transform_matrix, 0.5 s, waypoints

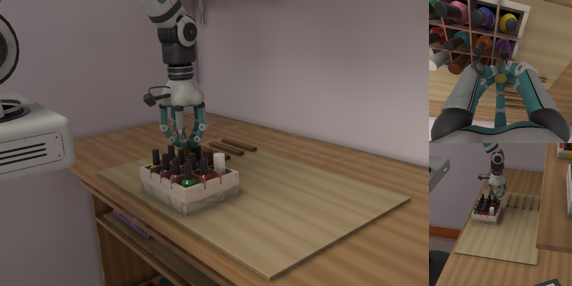R 492 104 970, 0 0 -100, 67 74 0, 17, tips 0 -15 145, 14 -5 145, 11 13 145, -10 14 145, -16 -4 146. Base. Camera -30 -739 1270, 56 78 -30, 80 -60 -5
matrix: -0.743 0.669 -0.001 0.492 0.669 0.743 -0.003 0.104 -0.001 -0.003 -1.000 0.970; gripper: 0.017; thumb: 0.000 -0.015 0.145; index: 0.014 -0.005 0.145; middle: 0.011 0.013 0.145; ring: -0.010 0.014 0.145; little: -0.016 -0.004 0.146
base: 0.000 0.000 0.000

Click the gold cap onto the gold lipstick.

matrix: -0.744 0.668 0.003 0.492 0.668 0.744 -0.001 0.104 -0.003 0.001 -1.000 0.972; gripper: 0.003; thumb: 0.000 -0.001 0.137; index: -0.004 0.001 0.133; middle: -0.001 -0.003 0.133; ring: 0.002 -0.003 0.133; little: 0.004 0.001 0.133
